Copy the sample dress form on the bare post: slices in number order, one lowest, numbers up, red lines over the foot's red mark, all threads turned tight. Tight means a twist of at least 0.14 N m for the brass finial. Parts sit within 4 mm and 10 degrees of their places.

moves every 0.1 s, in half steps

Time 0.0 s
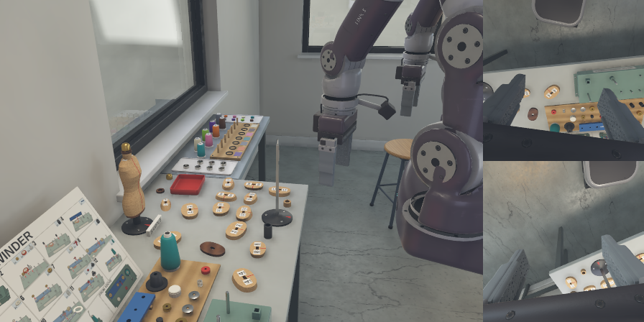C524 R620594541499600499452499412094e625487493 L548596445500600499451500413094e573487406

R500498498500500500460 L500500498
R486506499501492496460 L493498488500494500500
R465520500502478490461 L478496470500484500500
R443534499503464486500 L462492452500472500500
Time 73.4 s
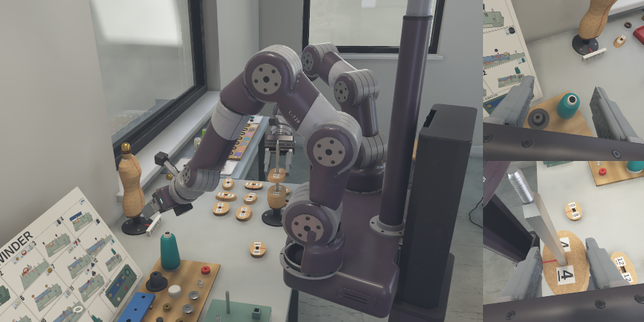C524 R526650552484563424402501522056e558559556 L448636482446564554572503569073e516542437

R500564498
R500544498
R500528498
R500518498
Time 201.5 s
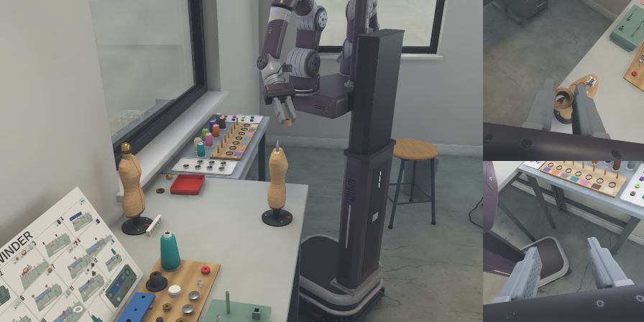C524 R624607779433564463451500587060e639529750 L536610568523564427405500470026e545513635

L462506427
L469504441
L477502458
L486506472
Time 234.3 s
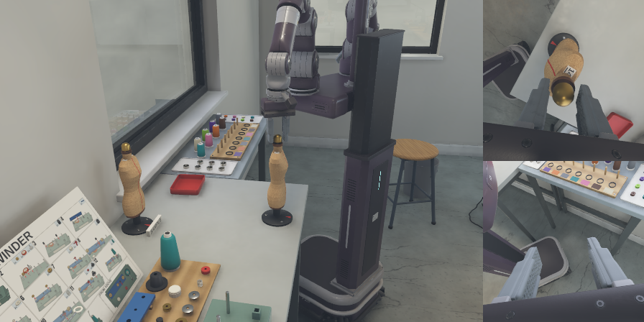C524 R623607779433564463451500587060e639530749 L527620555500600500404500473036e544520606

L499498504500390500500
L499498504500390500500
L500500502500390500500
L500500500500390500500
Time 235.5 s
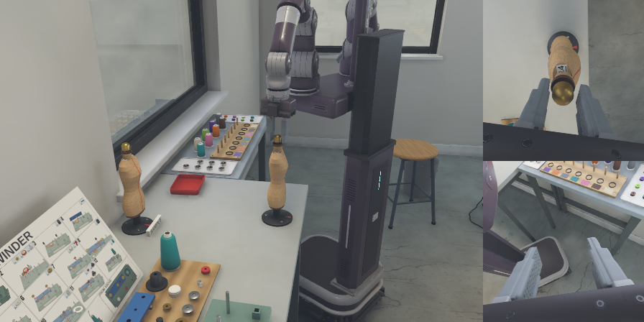C524 R623607779433564463451500587060e639530749 L527620555500600500592500461036e544519606

L500498502502390500500
L498500500502390500500
L498500500500390500500
L500498502500390502500
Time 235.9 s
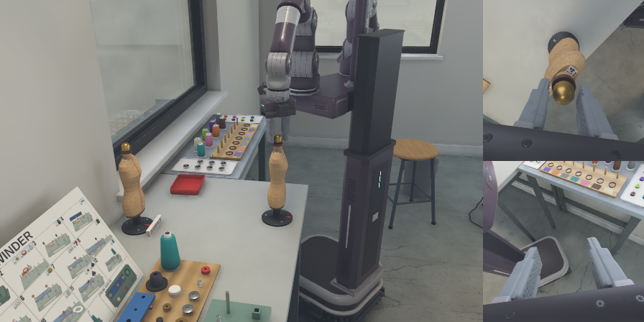C524 R623607779433564463451500587060e639530749 L527620555500600500591500541036e544519606

L500498502500390502500
L500498502500390500500
L500498502500390500500
L500498500500390500500
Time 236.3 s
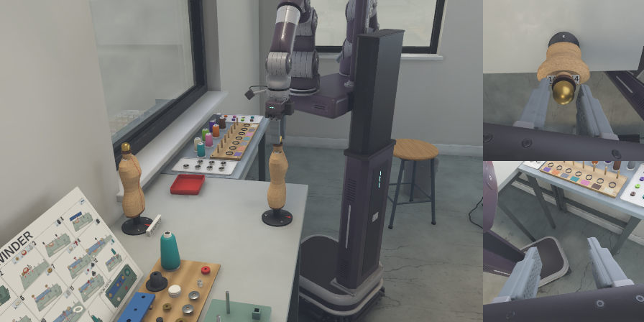C524 R623607779433564463451500587060e639530749 L527620555500600500532500595036e544519606

L500500500500390500500
L498500501500390500500
L498498501498390500500
L500498502498392500500
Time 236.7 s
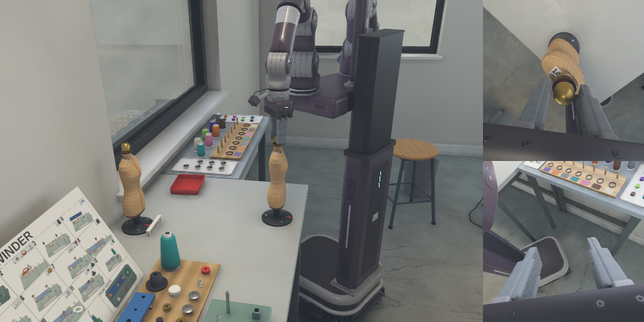C524 R623606779433564463451500587060e639530749 L527620555500600500452500588036e544519606

L500498502500406500464
L500500502500480500500
L500500500500562500500
L500500500500604500500
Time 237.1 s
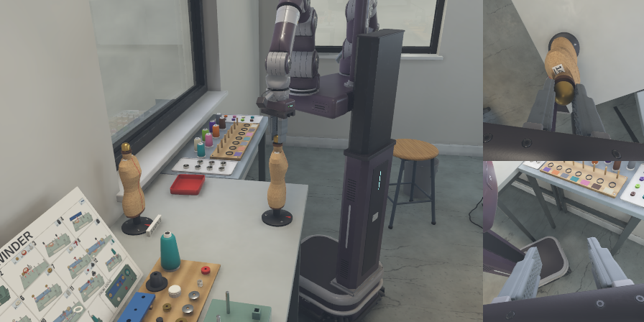C524 R623607779433564463451500587060e639530749 L527620555500600500439500579025e544519606

L500500500500612500500
L500500500500612500500
L500500500498610500500
L500500500498608500500
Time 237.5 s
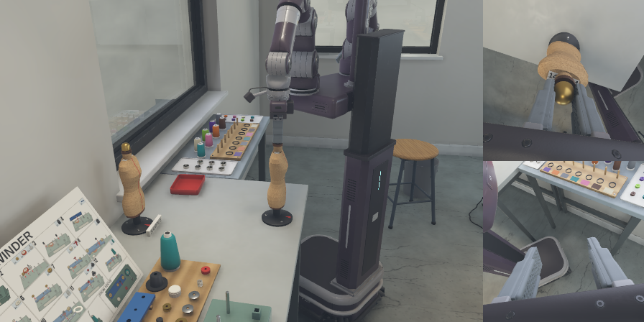C524 R623607779433564463451500587060e639530749 L527620555500600500517500599025e544519606

L500500500500610500500
L500500500500610500500
L500498500498610500500
L500498500499610498500
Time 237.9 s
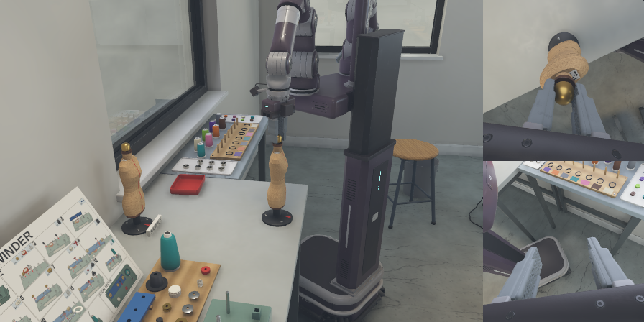C524 R623607779433564463451500587060e639530749 L527620555499600500583500555025e544519606

L500498500499610498500
L500498500500610500500
L500498500500610500500
L500498500499610498500
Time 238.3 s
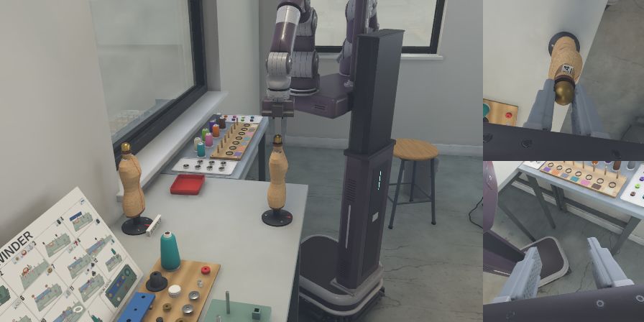C524 R623607779433564463451500587060e639530749 L527620555499600500597501477025e544519606

L500498500499610498500
L500498500500610500500
L500498500498612500500
L500498500499612498500
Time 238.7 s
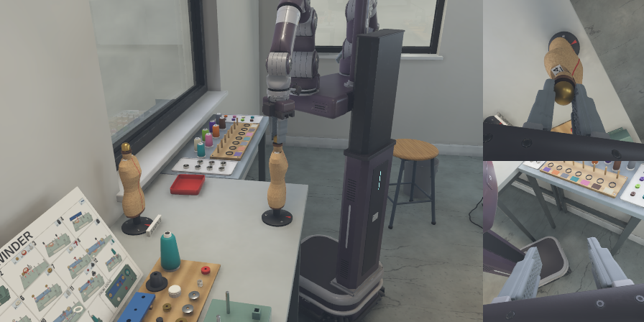C524 R623607779433564463451500587060e639530749 L527620555499600501549501413025e544519606

L500498500499610498500
L500498500498610500500
L500498500498610500500
L500498500498610500500
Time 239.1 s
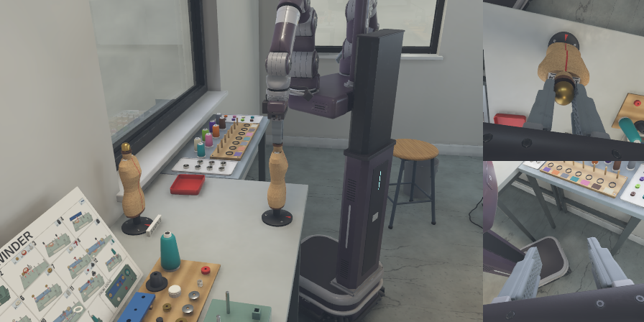C524 R623607779433564463451500587060e639530749 L527620555500600501469501405025e544519606

L500498500498610500500
L500498500498610500500
L500498500498610500500
L500498500498610500500
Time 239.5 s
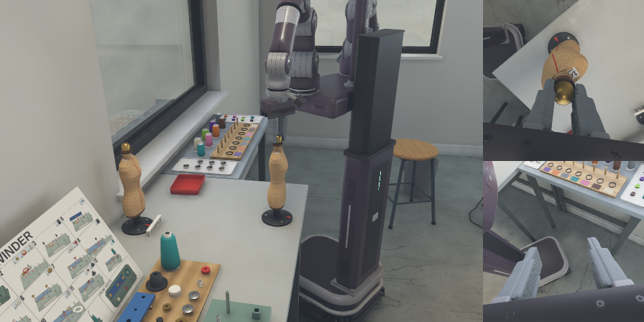C524 R623607779433564463451500587060e639530749 L527620555500600501409500458025e544519606

L500498500498602500500
L500498500500564500500
L500498500500524500500
hold
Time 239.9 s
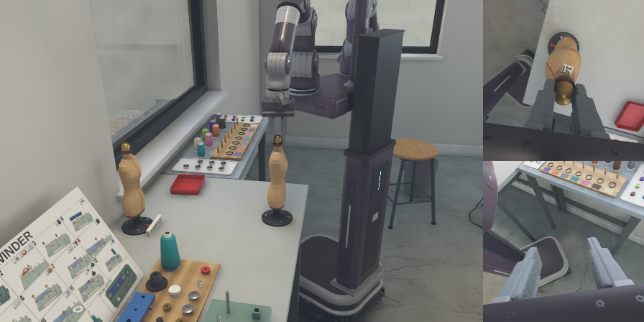C524 R623607779433564463451500587060e639530749 L527620555500600500400500506025e544519606

hold
L500498500500454500511
L500498500500408500500
L500498502500390500500
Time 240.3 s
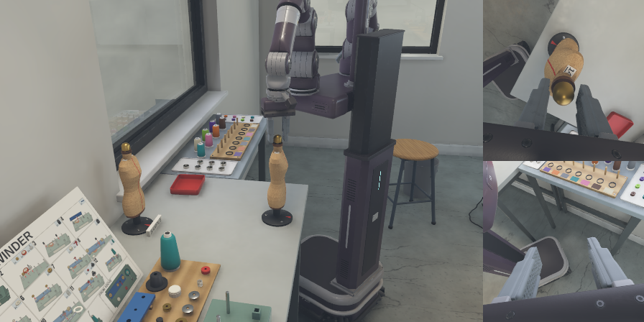C524 R623607779433564463451500587060e639530749 L527620555500600500404500473036e544519606

L500500502500390500500
L500500502500390500500
L500500502500390500500
L500498502500390500500
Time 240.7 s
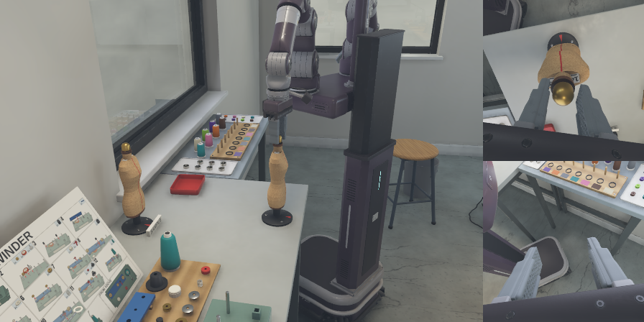C524 R623607779433564463451500587060e639530749 L527620555500600500454500411036e544519606

L500498502500390500500
L500498502500390500500
L500498502500390500500
L500500502500390500500
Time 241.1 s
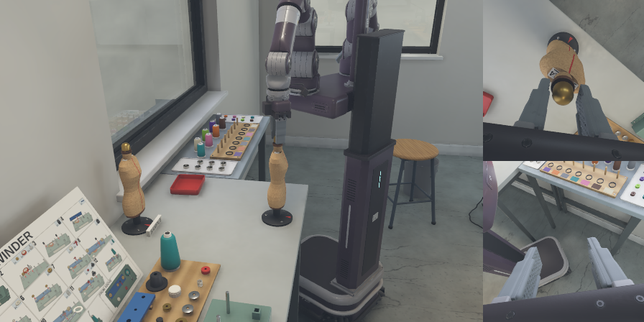C524 R623607779433564463451500587060e639530749 L527620555500600500534500406036e544519606

L498500501500390502500
L498500500500390502500
L500498500500390500500
L500498502500390500500
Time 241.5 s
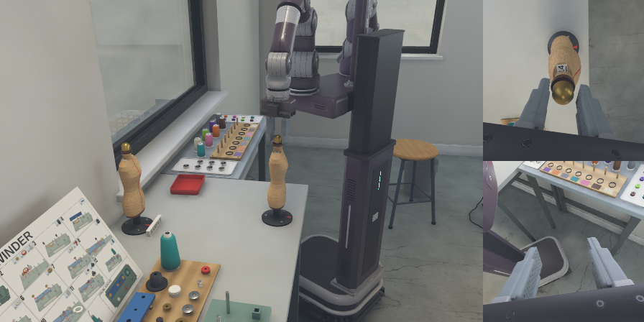C524 R623607779433564463451500587060e639530749 L527620555500600500592500461036e544519606

L500498502500390502500
L500498502500390502500
L500498502500390500500
L500500502500390500500
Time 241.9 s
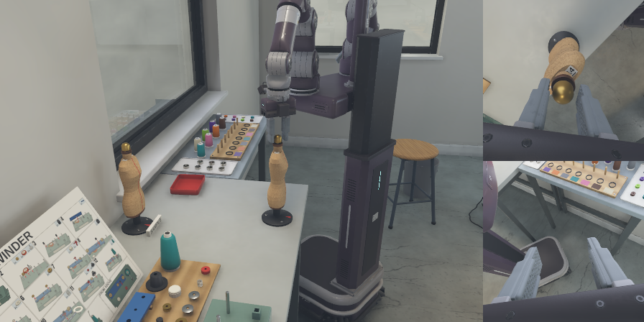C524 R623607779433564463451500587060e639530749 L527620555500600500591500541036e544519606

L500500500500390502500
L500500500500390502500
L498498501500390502500
L498498501500390500500
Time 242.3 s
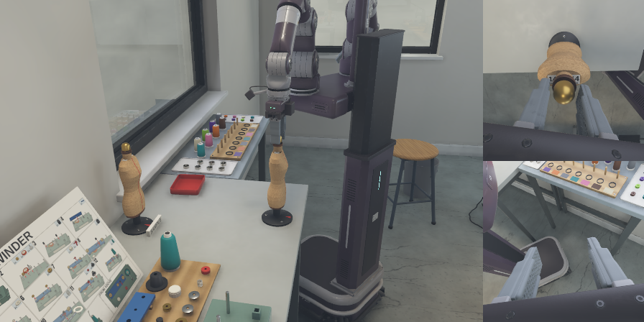C524 R623607779433564463451500587060e639530749 L527620555500600500532500595036e544519606

L500498502500390500500
L500500502500388500500
L500500502500390500500
L500498500500390500500
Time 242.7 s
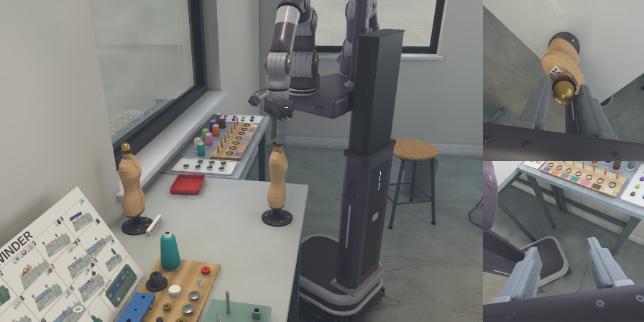C524 R623607779433564463451500587060e639530749 L527620555500600500452500588036e544519606

L500498500500404502464
L500498502500482500500
L500498502498564500500
L500498500498604500500
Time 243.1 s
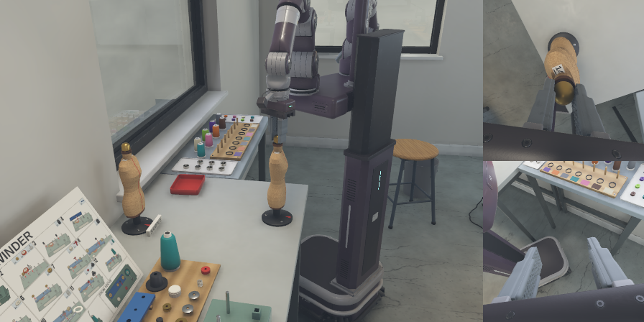C524 R623607779433564463451500587060e639530749 L527620555500600500438500578025e544519606

L500498500499612498500
L500498500499612498500
L500498500498610500500
L500498500498610500500
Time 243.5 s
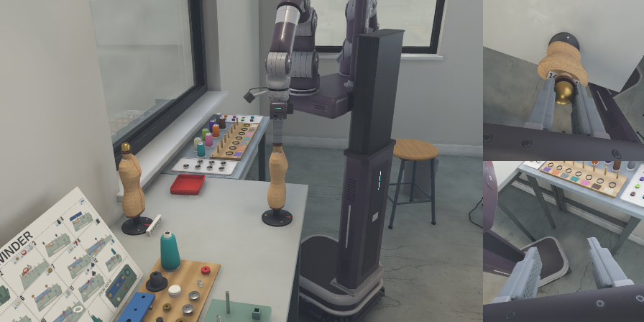C524 R623607779433564463451500587060e639530749 L527620555500600500516500599025e544519606

L500498500498610500500
L500498500498610500500
L500498500498610500500
L500498500498610500500
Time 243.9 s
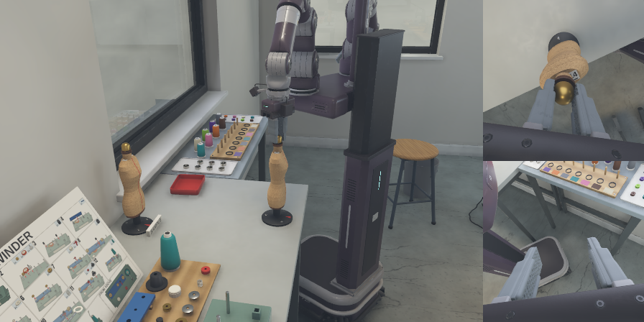C524 R623607779433564463451500587060e639530749 L527620555500600500583500556025e544519606

L500498500500610500500
L500498500500610500500
L500498500498610500500
L500498500498610500500
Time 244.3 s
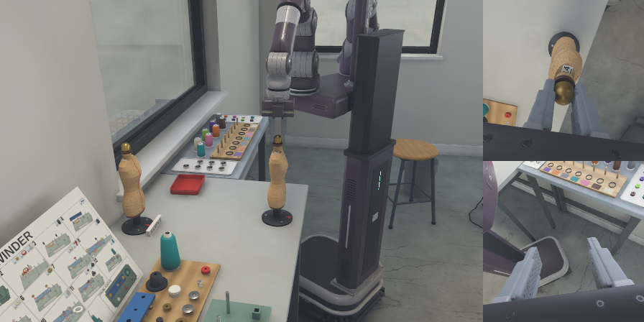C524 R623607779433564463451500587060e639530749 L527620555499600500597501477025e544519606

L500498500500610498500
L500498500500610498500
L500498500498610500500
L500498500498610500500
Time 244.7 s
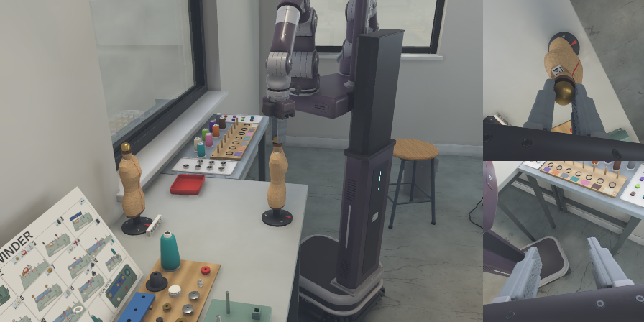C524 R623607779433564463451500587060e639530749 L527620555499600501550501413025e544519606

L500498500499610498500
L500498500499612498500
L500498500498610500500
L500498500498610500500
